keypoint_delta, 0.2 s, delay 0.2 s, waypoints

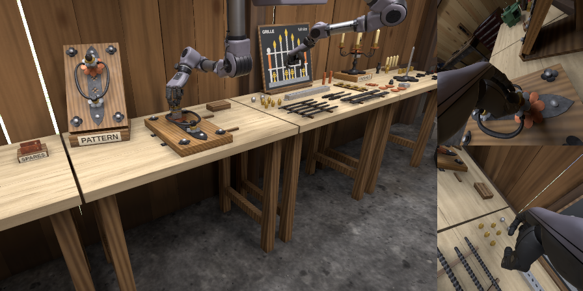R 398 290 1540, 0 100 0, -84 0 55, 14, tips 16 26 108, 23 66 110, 5 43 74, -11 40 66, -27 38 59. L -213 375 1267, -1 100 -3, 59 3 81, 23, tips 14 -27 125, 22 -66 126, 5 -64 126, -11 -40 66, -27 -38 59. Base. Camera 1323, -1 43 90, 100 3 0

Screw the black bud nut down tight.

R500500500503501498495501503t500500500i500500500m500500500r500500500l500500499 L502501497496499476497500533t502480494i499513496m500508497r500500497l500500499 B500500500
